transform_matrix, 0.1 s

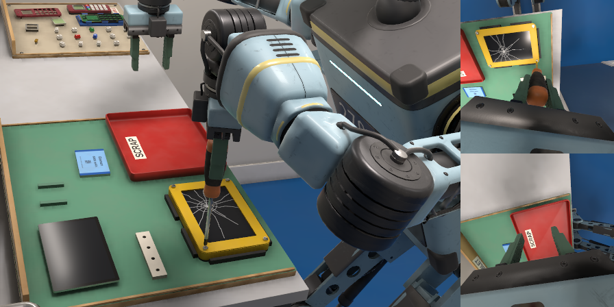R 417 -373 165, -2 -1 -100, -100 0 2, 56. L 433 74 199, 0 1 -100, 32 95 1, 29. Base. Camera 758 813 708, -36 -78 -52, -93 35 13
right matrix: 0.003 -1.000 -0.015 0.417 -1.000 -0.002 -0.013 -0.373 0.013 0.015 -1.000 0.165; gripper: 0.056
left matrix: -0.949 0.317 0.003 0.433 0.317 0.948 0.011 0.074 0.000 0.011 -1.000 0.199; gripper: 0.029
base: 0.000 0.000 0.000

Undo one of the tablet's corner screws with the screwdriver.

right matrix: 0.002 -1.000 -0.015 0.417 -1.000 -0.002 -0.013 -0.374 0.013 0.015 -1.000 0.165
left matrix: -0.948 0.317 0.002 0.433 0.317 0.948 0.010 0.076 0.001 0.010 -1.000 0.191; gripper: 0.001
